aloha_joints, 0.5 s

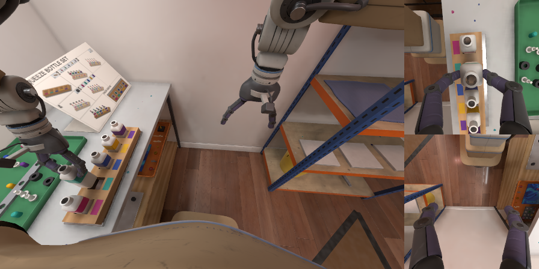R joints 121 5 -103 84 -84 31 77, 398 -100 1067, 0 0 -100, 0 100 0, 126, tips 0 -74 146, 0 74 147. L joints 132 -14 122 132 42 31 66, 209 411 994, -28 -1 -96, -3 100 0, 35, tips 0 26 145, 0 -26 146. Torso joints 515. Base. Camera 96 9 1377, 61 7 -79, 11 -99 0
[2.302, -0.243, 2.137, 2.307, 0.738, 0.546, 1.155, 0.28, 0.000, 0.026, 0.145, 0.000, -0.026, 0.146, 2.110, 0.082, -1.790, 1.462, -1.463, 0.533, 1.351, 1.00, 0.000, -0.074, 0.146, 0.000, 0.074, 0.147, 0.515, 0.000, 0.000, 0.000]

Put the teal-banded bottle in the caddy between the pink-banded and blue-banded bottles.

[2.283, -0.225, 2.184, 2.298, 0.729, 0.507, 1.213, 0.16, 0.000, 0.010, 0.140, 0.000, -0.003, 0.138, 2.112, 0.083, -1.789, 1.462, -1.464, 0.534, 1.350, 1.00, 0.000, -0.074, 0.146, 0.000, 0.074, 0.147, 0.514, 0.000, 0.000, 0.000]
